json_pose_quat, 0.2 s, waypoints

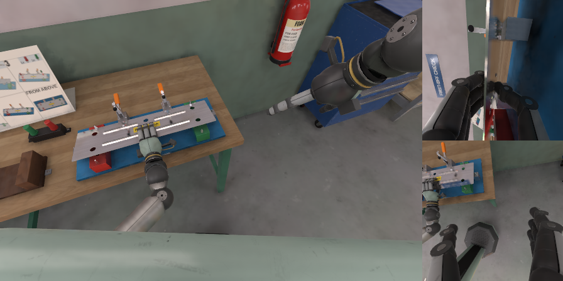R 453 -207 365, 37 23 -90, 34 -93 -10, 126, tips 0 -75 145, 23 74 147, 0 74 147, -23 74 147. L 575 280 90, 93 37 -6, -6 -1 -100, 0, tips 0 10 143, 23 -3 144, 0 -3 144, -23 -3 144. Base. Camera 125 1 704, 54 2 -84, 3 -100 0
{"right": {"position": [0.453, -0.207, 0.365], "rotation": [0.086, -0.962, -0.161, -0.205], "gripper": 0.126, "thumb": [0.000, -0.075, 0.145], "index": [0.023, 0.074, 0.147], "middle": [0.000, 0.074, 0.147], "ring": [-0.023, 0.074, 0.147]}, "left": {"position": [0.575, 0.280, 0.090], "rotation": [0.571, -0.600, 0.410, -0.381], "gripper": 0.000, "thumb": [0.000, 0.010, 0.143], "index": [0.023, -0.003, 0.144], "middle": [0.000, -0.003, 0.144], "ring": [-0.023, -0.003, 0.144]}, "base": [0.000, 0.000, 0.000]}

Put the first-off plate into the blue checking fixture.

{"right": {"position": [0.453, -0.208, 0.365], "rotation": [0.086, -0.961, -0.161, -0.206]}, "left": {"position": [0.573, 0.279, 0.081], "rotation": [0.557, -0.614, 0.419, -0.371], "thumb": [0.000, -0.015, 0.128], "index": [0.023, 0.008, 0.139], "middle": [0.000, 0.008, 0.139], "ring": [-0.023, 0.009, 0.138]}}
